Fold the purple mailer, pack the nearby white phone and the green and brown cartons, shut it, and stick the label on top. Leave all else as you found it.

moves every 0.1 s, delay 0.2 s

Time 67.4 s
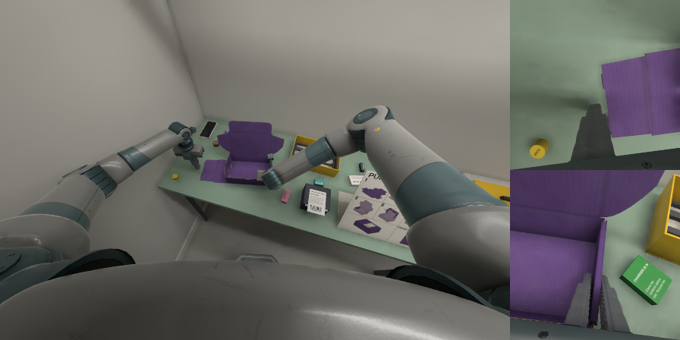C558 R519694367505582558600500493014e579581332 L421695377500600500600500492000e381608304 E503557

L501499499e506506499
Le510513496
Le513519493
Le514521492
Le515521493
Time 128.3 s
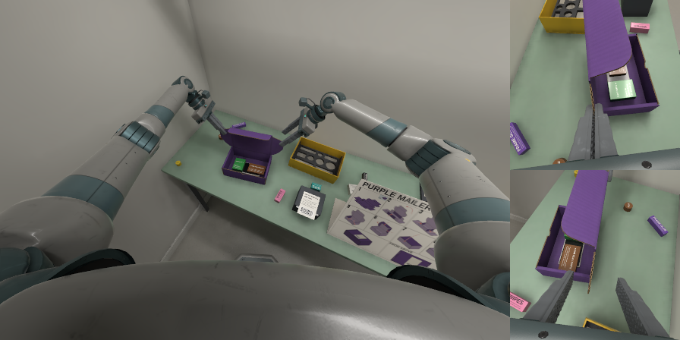C558 R530653390445582511523502597071e617591312 L461658406554583486477498403002e412593331 E503557

hold
hold
R500499499500500500465
hold
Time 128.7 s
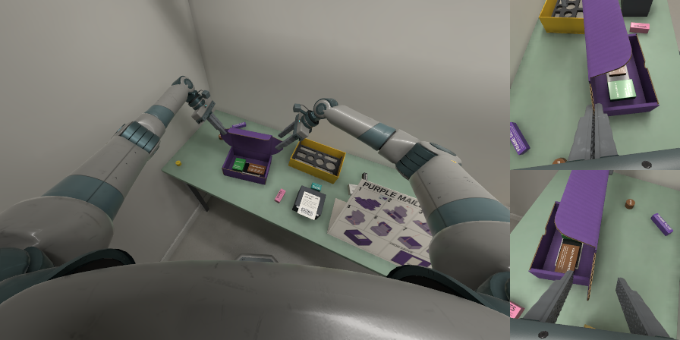C558 R528658390445583512523501597071e614593313 L461658406554583486477498403002e412593330 E503557

hold
hold
R500498499500500500465
hold
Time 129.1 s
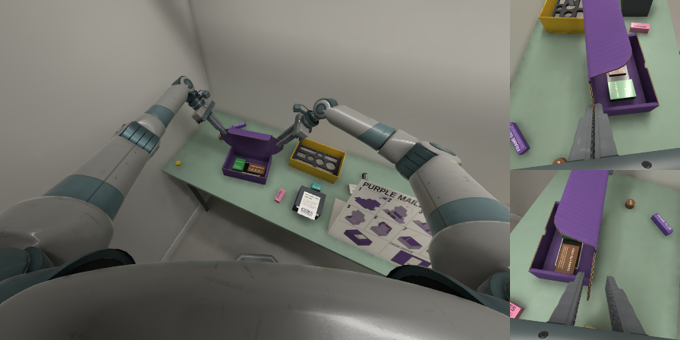C558 R528658390445583512523502597036e614593313 L461658406554583485477498403002e413593330 E503557

hold
hold
hold
hold
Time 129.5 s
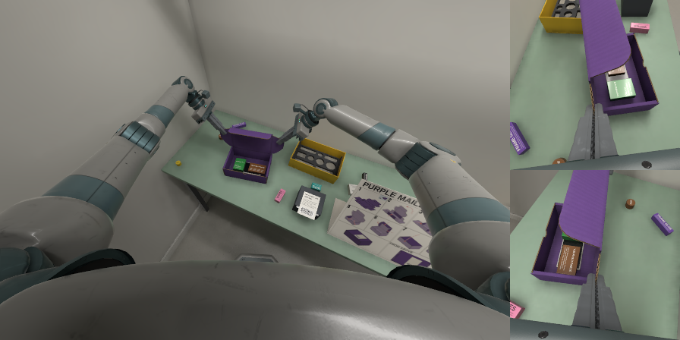C558 R528658390445583511523502597002e614593313 L461658406554583485477498403002e413593331 E503557

hold
hold
L500498497
hold
hold
L500498497
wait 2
R499499497500508500500 L500498495500492500500
R498499494501516499500 L499498493500484501500
